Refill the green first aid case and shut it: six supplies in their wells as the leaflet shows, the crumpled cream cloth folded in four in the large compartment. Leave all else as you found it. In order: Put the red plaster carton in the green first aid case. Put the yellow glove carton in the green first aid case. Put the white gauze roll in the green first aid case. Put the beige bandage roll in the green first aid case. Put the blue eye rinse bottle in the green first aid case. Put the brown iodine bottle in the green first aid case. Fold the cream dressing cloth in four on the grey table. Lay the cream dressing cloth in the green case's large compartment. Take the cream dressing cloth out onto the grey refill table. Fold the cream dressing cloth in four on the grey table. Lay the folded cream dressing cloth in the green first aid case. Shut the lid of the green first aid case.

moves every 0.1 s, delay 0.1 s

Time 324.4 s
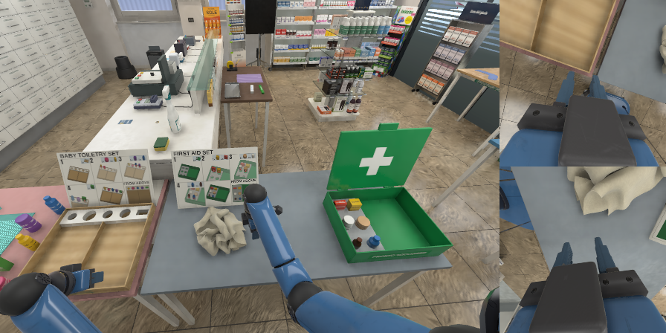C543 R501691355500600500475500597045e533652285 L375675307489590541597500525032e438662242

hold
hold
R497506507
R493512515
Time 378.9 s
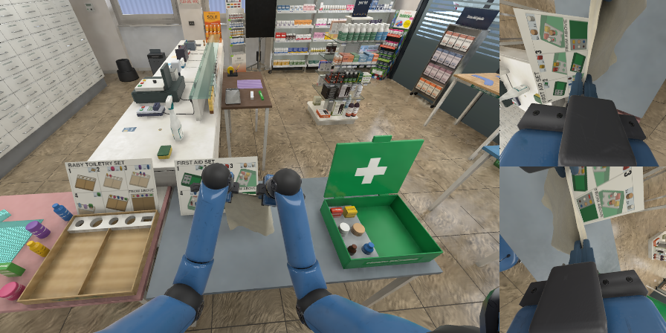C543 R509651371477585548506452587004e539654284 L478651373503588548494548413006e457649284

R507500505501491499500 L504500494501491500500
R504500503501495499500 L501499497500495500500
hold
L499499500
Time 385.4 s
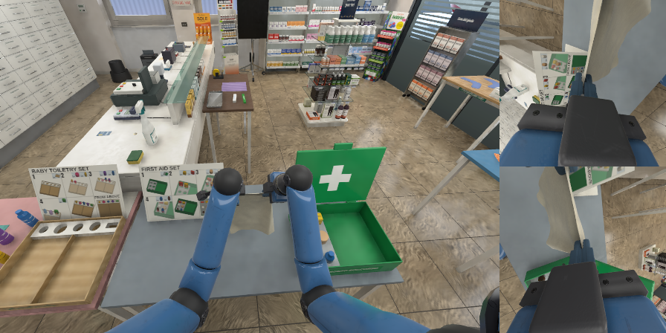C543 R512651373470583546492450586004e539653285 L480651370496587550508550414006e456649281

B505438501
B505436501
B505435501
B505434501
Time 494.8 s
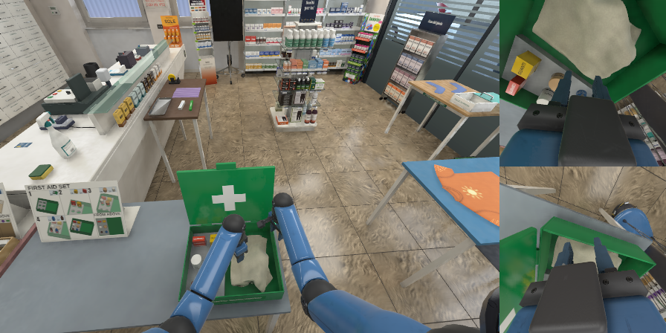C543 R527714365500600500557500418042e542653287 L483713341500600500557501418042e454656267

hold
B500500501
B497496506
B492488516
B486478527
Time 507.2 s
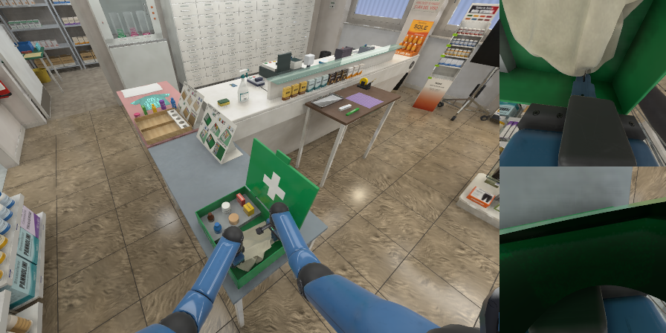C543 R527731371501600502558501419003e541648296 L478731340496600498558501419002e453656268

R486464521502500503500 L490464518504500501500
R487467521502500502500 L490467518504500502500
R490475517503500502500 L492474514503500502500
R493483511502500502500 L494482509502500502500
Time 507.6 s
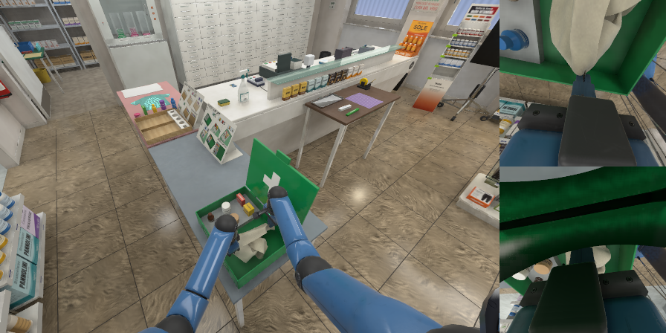C543 R521715380496600505558506419003e539645300 L474716347497600506558507419002e452656268

R496490505 L497490504
hold
hold
hold
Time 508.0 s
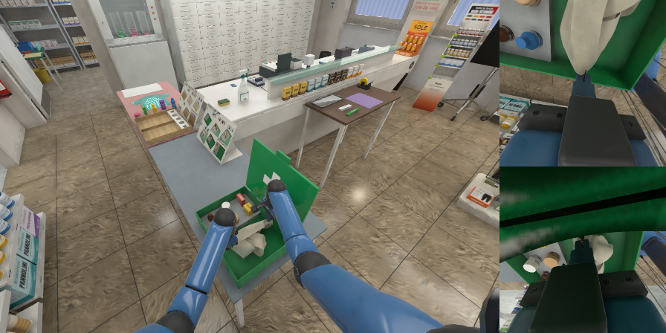C543 R519710383495600507558509419003e539643301 L473711350495600507558509419002e452656269

hold
hold
hold
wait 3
R500491499502500501500 L500491499504500498500
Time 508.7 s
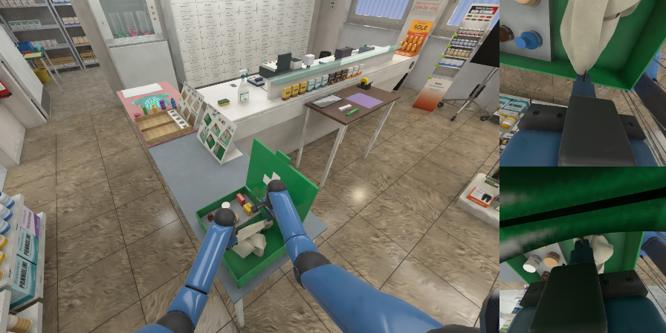C543 R519711383495600507558509419003e539643301 L473711350495600507558509419002e452656269

R500480499503500502500 L500481499508501495500
R501472498504500503500 L500472498511502493500
R501466498505500504500 L501467498513503491500
R501463498506500504500 L502463498515503491500
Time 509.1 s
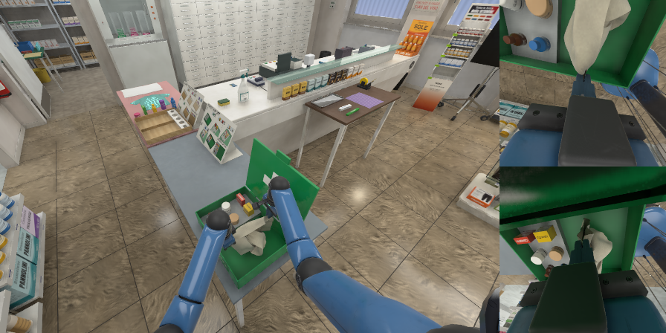C543 R519701383491599512558515420003e540646298 L473701349503598520557515419002e450658263

R501459499506500504500 L501459499515503492500
R501455498506500504500 L501455499514503493500
R501451499506500505500 L502451499514502495500
R501450499506500505500 L502448499512502499500
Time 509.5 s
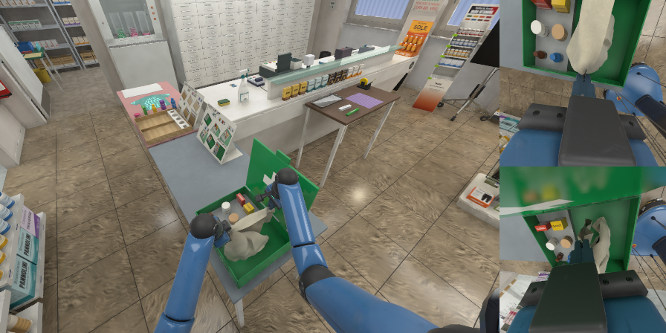C543 R520682382485597521556526422003e542649294 L473683349516590541556526421002e446660254

R501449498507500505500 L501448498509501501500
R502450498506500505500 L501450498507500503500
R502453499505500504500 L502454499506500504500
R501463500504500503500 L502463500505500503500
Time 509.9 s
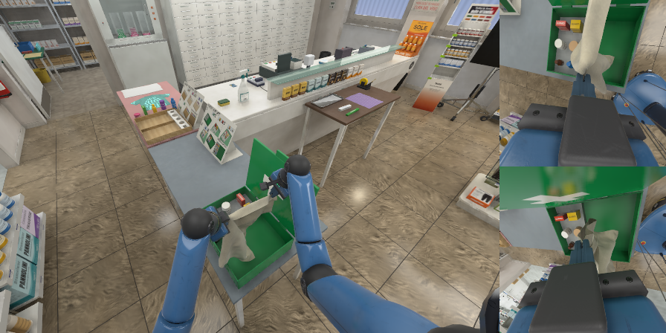C543 R520660381478593531554538425003e543648295 L474660348514584552554537425002e447660256

R500475500503500503500 L501474500504500502500
R500487500 L500486500502500502500
hold
hold
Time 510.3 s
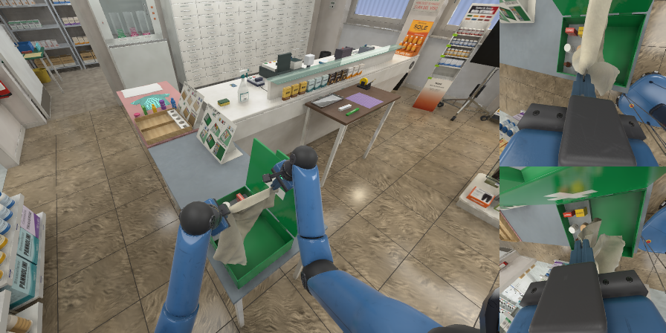C543 R520651381475591534552542426003e543646298 L474650348512582556553542427002e450659261

hold
R500499500
hold
hold
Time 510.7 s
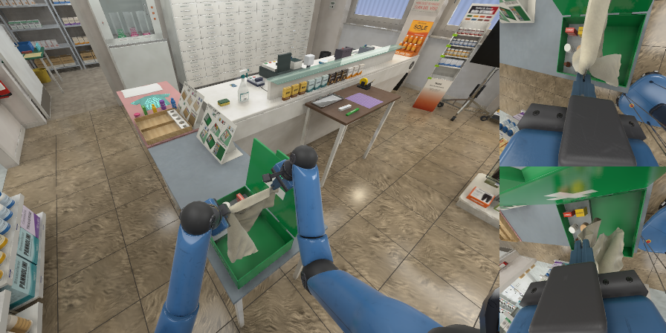C543 R520651381475591534552542426003e543646298 L474651348512582556553542427002e450659261

hold
hold
hold
hold
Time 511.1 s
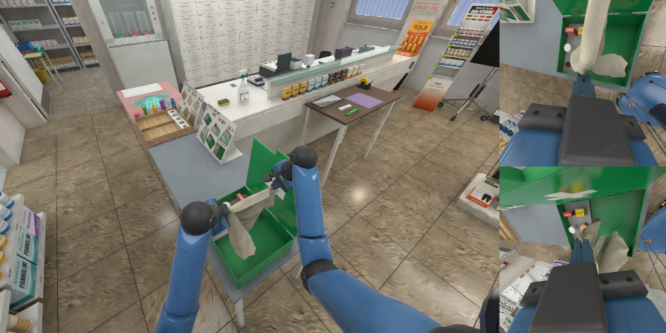C543 R520651381475591534552542426003e543646298 L474651348512582556553542427002e450659261

hold
hold
hold
hold
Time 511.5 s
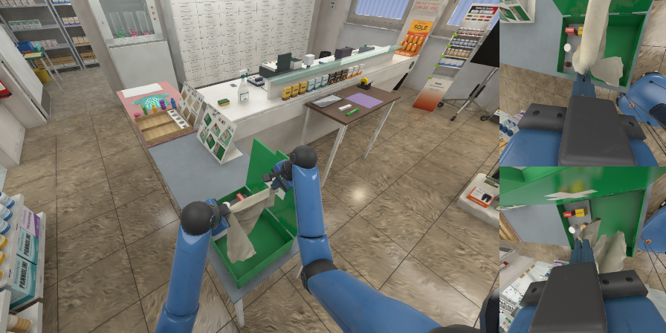C543 R520651381475591534552542426003e543646298 L474651348512582556553542427002e450659261

hold
hold
hold
hold
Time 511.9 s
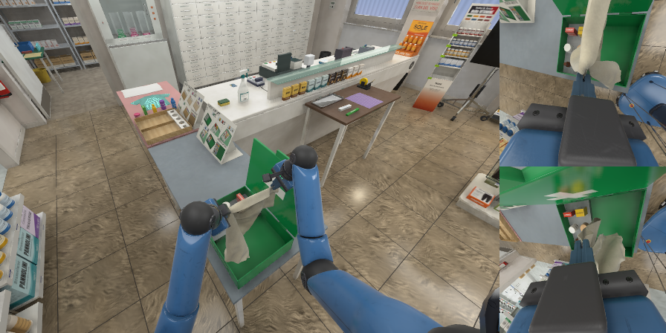C543 R520651381475591534552542426003e543646298 L474651348512582556553542427002e450659261

hold
hold
hold
hold
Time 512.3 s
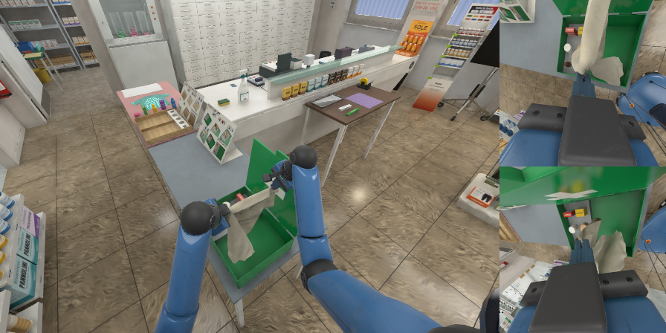C543 R520651381475591534552542426003e543646298 L474651348512582556553542427002e450659261

hold
hold
hold
hold
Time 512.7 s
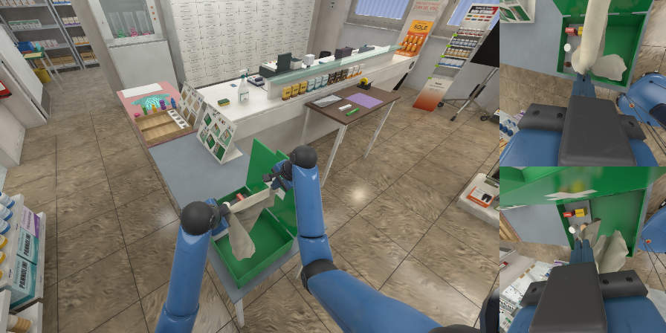C543 R520651381475591534552542426003e543646298 L474651348512582556553542427002e450659261

hold
hold
hold
hold
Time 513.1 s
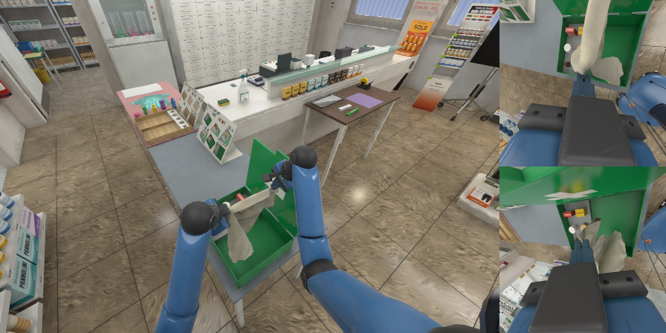C543 R520651381475591534552542426003e543646298 L474651348512582556553542427002e450659261

hold
hold
hold
hold
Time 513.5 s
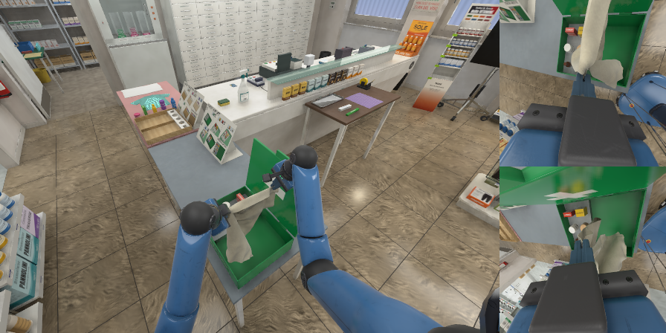C543 R520651381475591534552542426003e543646298 L474651348512582556553542427002e450659261

hold
hold
hold
hold
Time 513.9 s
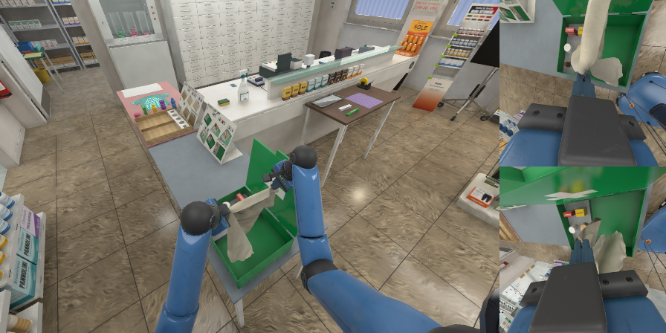C543 R520651381475591534552542426003e543646298 L474651348512582556553542427002e450659261

hold
hold
hold
hold
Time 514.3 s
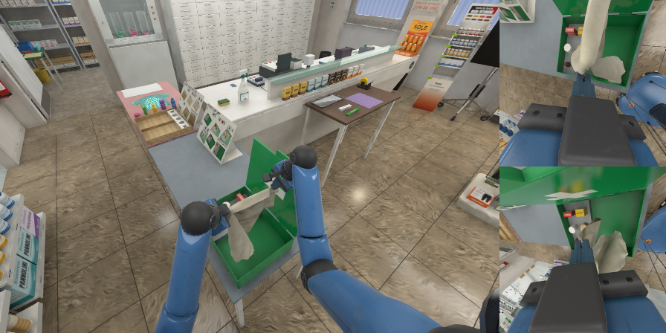C543 R520651381475591534552542426003e543646298 L474651348512582556553542427002e450659261

hold
R496495497504502497500 L504510503501501496500
R491491494507504495500 L510522507501503492500
R487487491510506493500 L513532509502504488500
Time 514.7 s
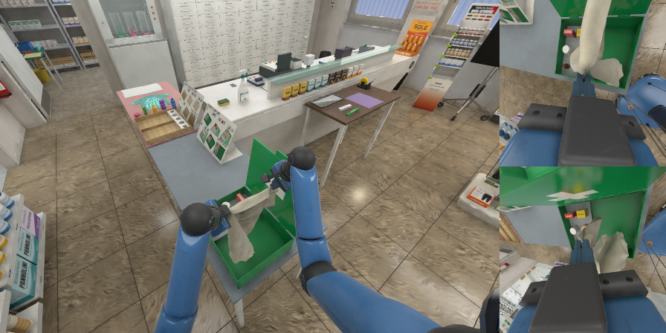C543 R519649380478590538552543427003e542647297 L475654349515581556554540426002e449659259

R485485489512508491500 L516538511503504485500
R484483488512508490500 L517540512503504484500
R484482489512508490500 L517540512502505484500
R485483490512508490500 L518539512502505485500
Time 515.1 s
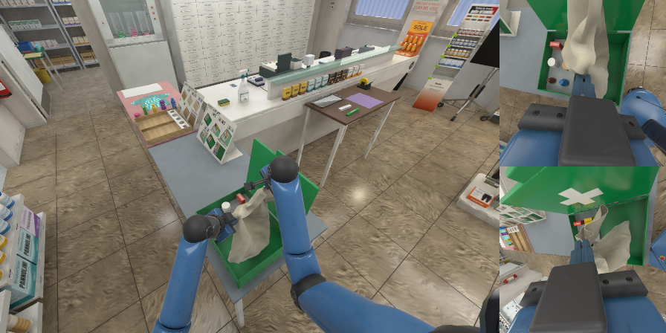C543 R513643376495584554550549429003e536650291 L483671354536574556557531423002e446661251

R487485490511508491500 L517537512502504486500
R490487492509506493500 L513529510502503488500
R493491494507504495500 L508520506502502491540
R496495497 L504510502501501496540
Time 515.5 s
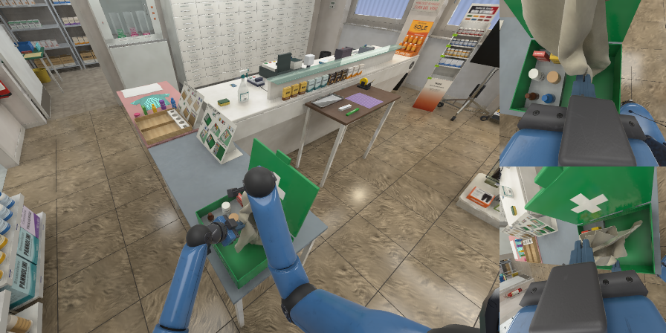C543 R508636372511574566549554432003e529651285 L489685359553564556557522421002e444661249

R498498499501501500500 L501503500500500499540
L501500500500500500540
L500500500500500500530
hold
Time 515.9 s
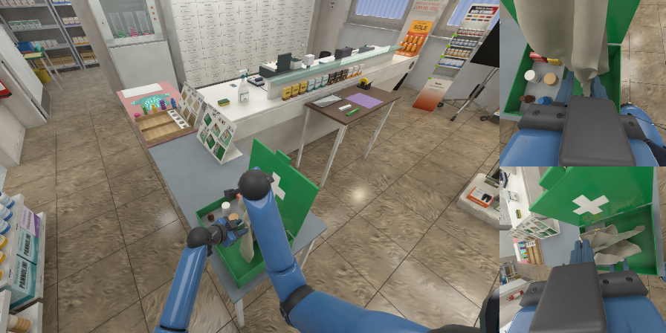C543 R507636371513573568549555432003e528651285 L490687359554563556557521421041e444661248

hold
hold
hold
hold
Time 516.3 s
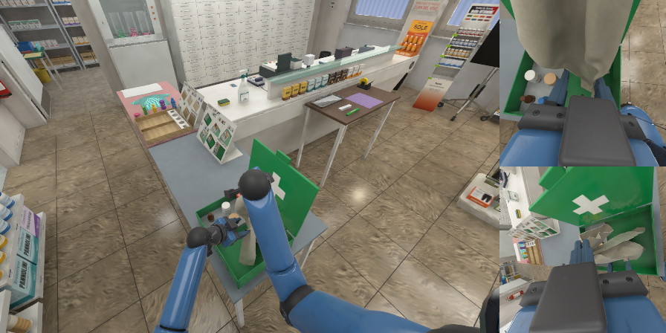C543 R507636371513573568549555432003e528651285 L490687359554563556557521421050e444661248

hold
hold
L501499500
hold
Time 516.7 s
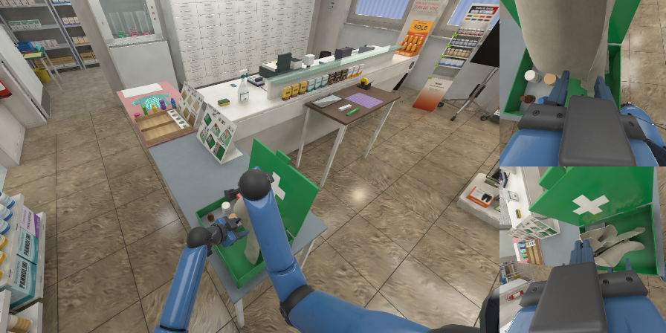C543 R507636371513573568549555432003e528651285 L490687359554563556557521421050e444661248

hold
hold
hold
hold
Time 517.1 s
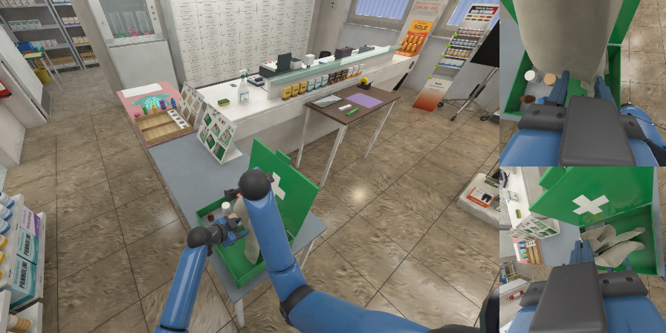C543 R507636371513573568549555432003e528651285 L490687359554563556557521421050e444661248

hold
hold
hold
hold
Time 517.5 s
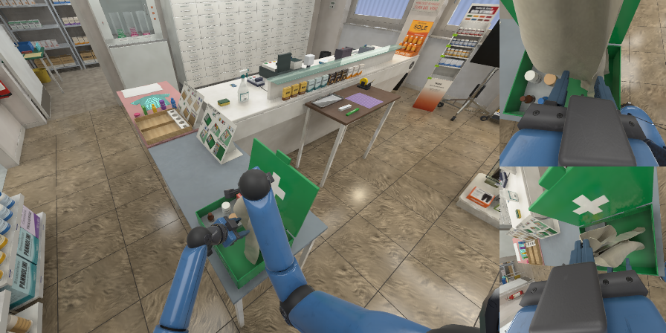C543 R507636371513573568549555432003e528651285 L490687359554563556557521421050e444661248

hold
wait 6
R500492499 L493491492
R500483499 L484482484
R499476499500499499500 L477475477
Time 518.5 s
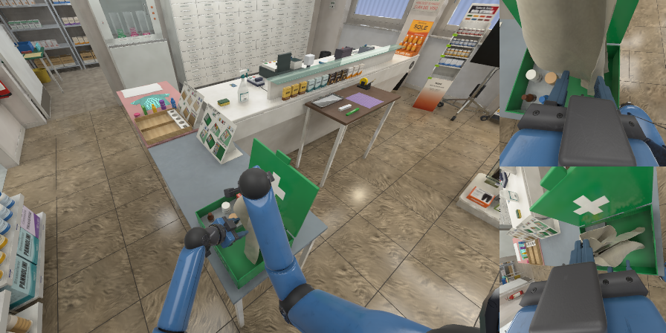C543 R507633371513573568549555432003e527651285 L488684357554563556557521421050e444661247

R499473499501497497500 L472469475500500499500
R497470499503494494500 L470467477500500497500
R496470499504491491500 L469468481500500496500
R495474499504489489500 L471472486500500495500
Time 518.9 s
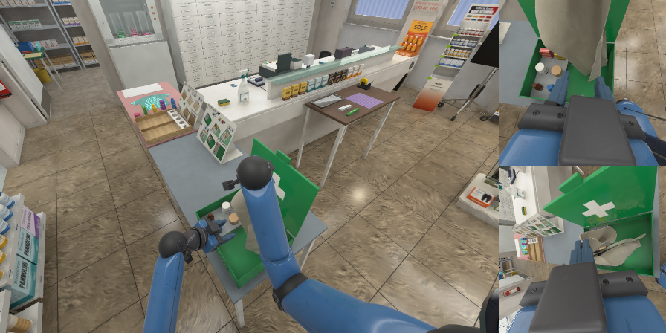C543 R506621371513570570557553437003e524646291 L475671347556561556558519421050e443662239

R495477500504488488500 L474475491500499495500
R495478500505488488500 L476477493500499495500
R495479499505488488500 L477477494500500495500
R495480498505488488500 L477478494500500495500
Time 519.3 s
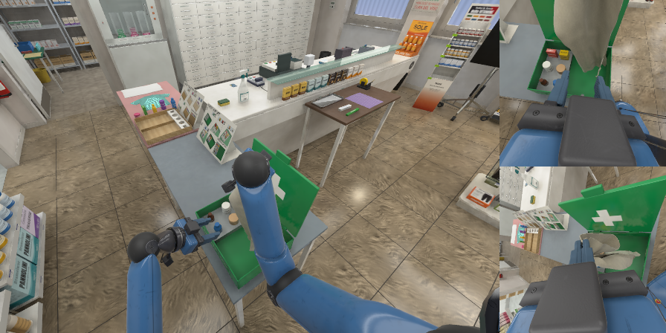C543 R504611371511563577576545452003e520644293 L464660342560557557560515422050e443662238

R494480498505488488500 L477478493499499495500
R494480498505488488500 L477478493499499495500
R494479498505487488500 L476478493500500495500
R494479499505487488500 L476478494500500495500
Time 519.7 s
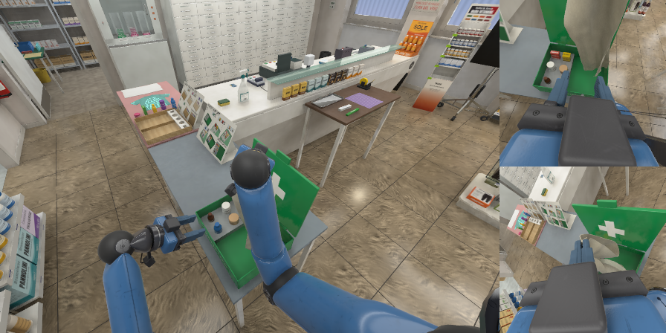C543 R501602370507555583590532471003e517643293 L454650339563552557562510422050e441662242

R494480499505488488500 L477478494500499495500
R494480499505488488500 L477478493500499495500
R493480498505488488500 L477478493500500495500
R494480498505488489500 L478479494500500495500
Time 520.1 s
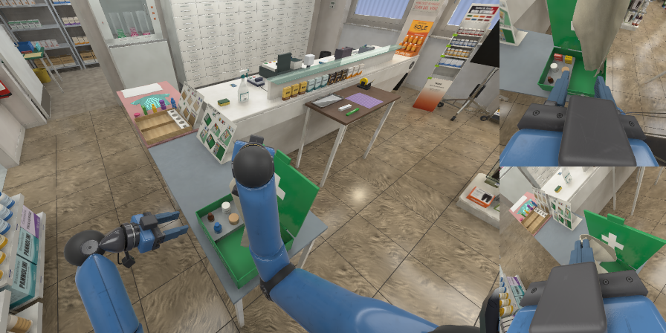C543 R499594370500548588598516491003e515640295 L443640336567547558563505423050e438661247

R494481498505489490500 L479481494500499495500
R496486499504491492500 L483485495500499496500
R497490499502494494500 L489489497500500497500
R499494499501497497500 L495494498
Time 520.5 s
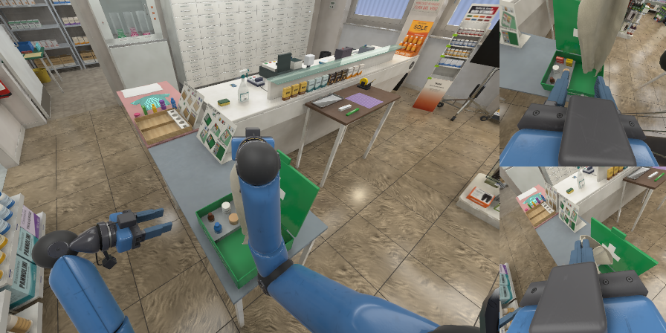C543 R496587369493543590600502507003e514638297 L435633334569543558564501423050e432660252

hold
L500499500
hold
hold
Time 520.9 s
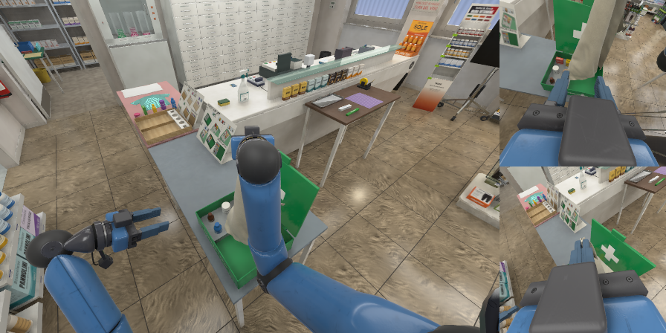C543 R496586369492542590600501508003e513637298 L434632333570542558564500423050e431660253

B500502498
B501506494
B501512488
B502518481
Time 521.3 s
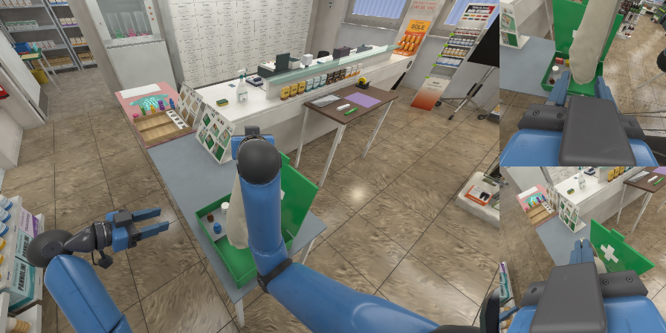C543 R496586369492542590600501508003e513638298 L433632333569542558564500423050e431660253

R496500500500500499500 B503524474
B503529468
B504534463
B505539457
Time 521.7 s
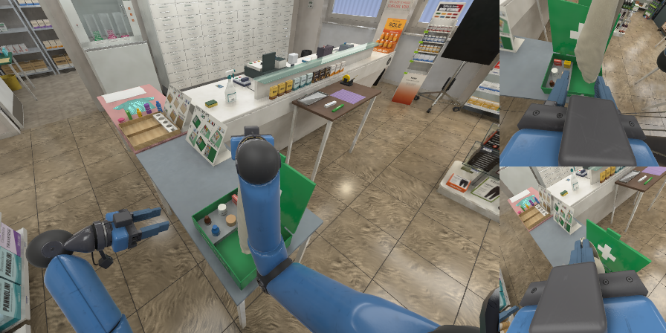C543 R496586369493543590600500508003e514638298 L434632333569542558564500423050e432660252

B506544452
B506547448
B507551445
B508554441
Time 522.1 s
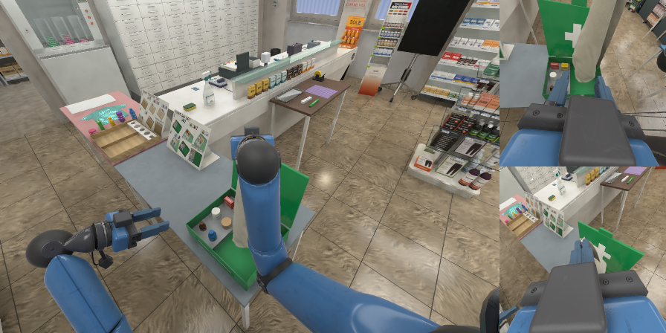C543 R496586369493542590600500508003e514637298 L434632334569542558564500423050e433660252

B508556438
B508558436
B509559435
B509560434
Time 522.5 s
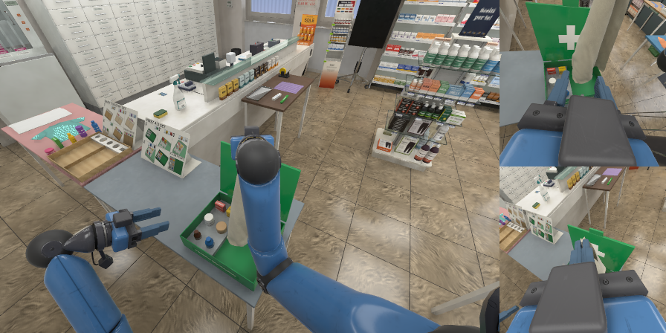C543 R496586369493542590600500508003e515638298 L434632334570542558564500423050e434660251

B509560434
B509560435
B509559436
B508557437
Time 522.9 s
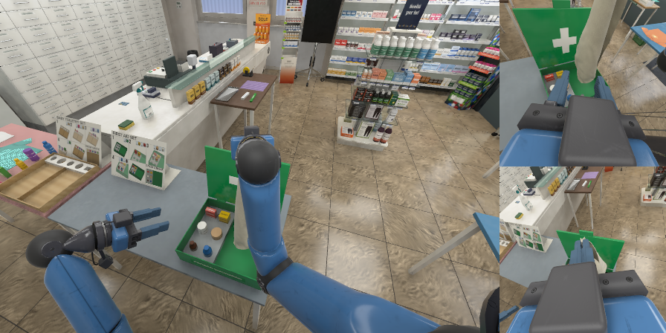C543 R496586369493542590600500508003e515638298 L434632334570542558564500423050e434660252

B508554440
B507552443
B507549447
B506545451
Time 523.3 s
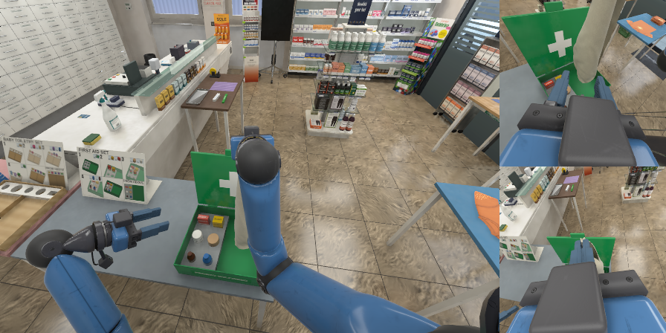C543 R496586369493542590600500508003e515637298 L434632333570542558564500423050e433660252

B505540455
B504536460
B504531466
B503525472
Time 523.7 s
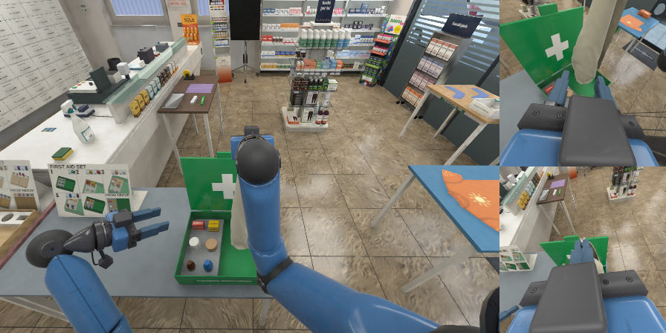C543 R496586369493543590600500508003e515637298 L434632333570542558564500423050e433660252

B502520478
B501515484
B501509491
R502499499
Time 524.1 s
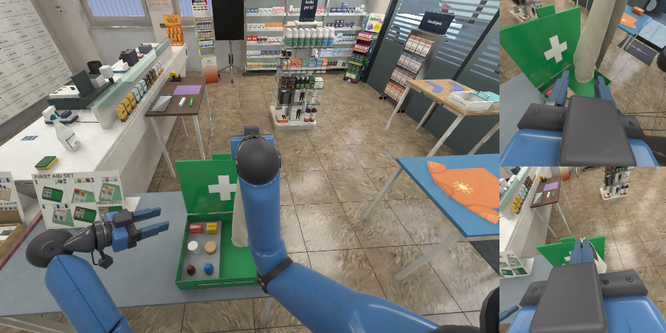C543 R496586369493543590600500508003e514637298 L434632333570542558564500423050e432660252

hold
hold
hold
hold
